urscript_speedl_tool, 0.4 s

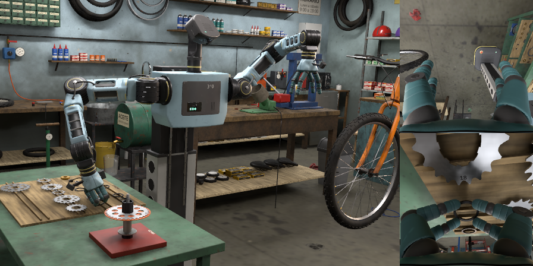R -346 579 1663, 26 95 18, -51 -2 86, 16, tips 19 -16 109, 19 16 109, -19 18 110, -19 -18 110. L 454 151 1979, 0 100 0, -82 0 -57, 112, tips 19 66 131, 19 -66 131, -19 -66 131, -19 66 131. Base. Camera 595, 1 17 98, 100 -4 0

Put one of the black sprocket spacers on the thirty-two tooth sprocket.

speedl(in_tool([-0.011, 0.004, -0.031, 0.00, 0.00, 0.00]), a=5) # right
rq_move(252) # right
set_thumb([0.000, 0.000, 0.000]) # right
set_index([0.000, 0.000, 0.000]) # right
set_middle([0.000, 0.000, 0.000]) # right
set_ring([0.000, 0.000, 0.000]) # right
speedl(in_tool([0.000, 0.000, 0.000, 0.00, 0.00, 0.00]), a=5) # left
rq_move(0) # left
set_thumb([0.000, 0.000, 0.000]) # left
set_index([0.000, 0.000, 0.000]) # left
set_middle([0.000, 0.000, 0.000]) # left
set_ring([0.000, 0.000, 0.000]) # left
set_base([0.000, 0.000, 0.000])
